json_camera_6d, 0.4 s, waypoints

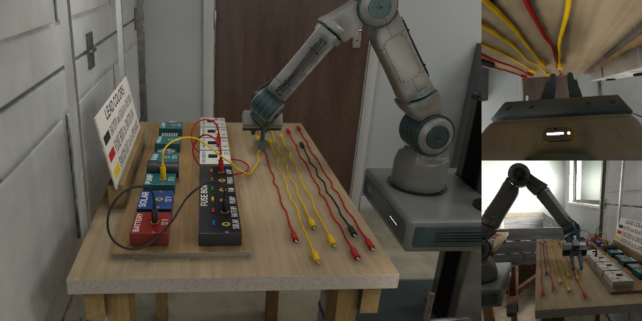R 55 -90 1463, -6 24 97, -100 0 -7, 22. Base. Camera 1266, 3 -93 -36
{"arm": {"position": [0.055, -0.090, 1.463], "rotation": [0.019, 0.971, -0.239, -0.998, 0.003, -0.067], "gripper": 0.022}, "base": [0.000, 0.000, 0.000]}

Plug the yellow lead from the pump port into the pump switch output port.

{"arm": {"position": [0.051, -0.074, 1.494], "rotation": [0.012, 0.972, -0.233, -0.998, -0.002, -0.056], "gripper": 0.022}, "base": [0.000, 0.000, 0.000]}
